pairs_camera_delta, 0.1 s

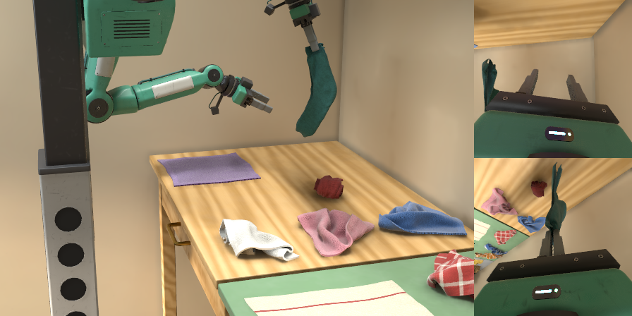R 221 -316 1969, 37 91 18, 26 -28 92, 4. L 95 -172 2226, 86 38 33, -11 -50 86, 60. Base. Camera 846, 0 -95 -30

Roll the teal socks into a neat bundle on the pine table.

R: position x=+5 y=+41 z=+33 rotation rx=+0.0 ry=-0.1 rz=+0.2 grip=-1 | L: position x=-2 y=-1 z=-6 rotation rx=+0.1 ry=+0.0 rz=+0.0 | base forward=+0 left=+0 turn_left=+0.0
